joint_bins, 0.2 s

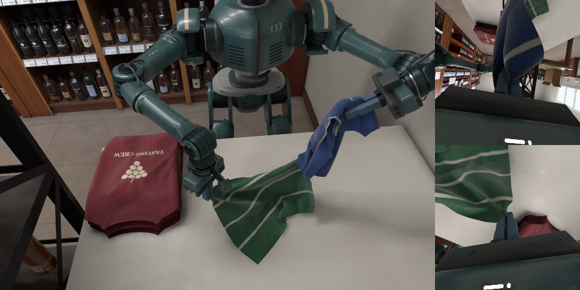R joints 97 31 -100 76 -83 86 -7, 554 -182 931, 0 0 -100, 77 -64 0, 3. L joints 79 43 -42 78 -58 91 131, 514 167 1167, 0 -86 -50, 100 -2 4, 3. Torso joints 354. Base. Camera 1060 -131 1678, -68 -2 -73, 4 100 -6

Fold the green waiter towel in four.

128 128 128 128 128 128 128 0 128 128 128 128 128 128 128 1 128 128 128 128
